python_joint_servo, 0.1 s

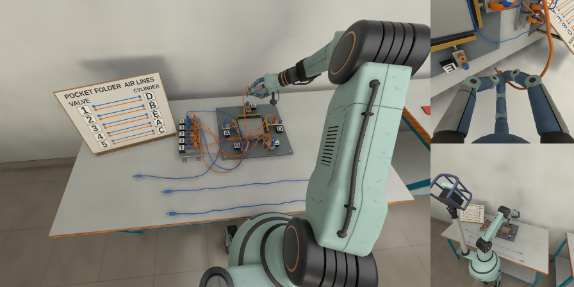R joints 18 46 84 61 58 -116, 625 -16 992, 32 67 -68, 41 55 73, 1, tips 0 -4 143, 10 3 145, -10 3 145. Torso joints 315. Base. Head -5 60. Camera 35 204 1551, 50 -4 -87, -9 -100 0
arm.servo_j([0.320, 0.795, 1.474, 1.073, 1.019, -2.016])
arm.gripper.move(0.001)
arm.move_thumb(0.000, -0.004, 0.143)
arm.move_index(0.010, 0.003, 0.145)
arm.move_middle(-0.010, 0.003, 0.145)
torso.move(0.315)
base.move(0.000, 0.000, 0.000)
head.move(-0.087, 1.046)

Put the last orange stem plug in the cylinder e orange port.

arm.servo_j([0.348, 0.895, 1.399, 1.105, 0.988, -2.029])
arm.gripper.move(0.000)
arm.move_thumb(0.000, 0.004, 0.138)
arm.move_index(-0.007, -0.005, 0.134)
arm.move_middle(0.008, -0.004, 0.134)
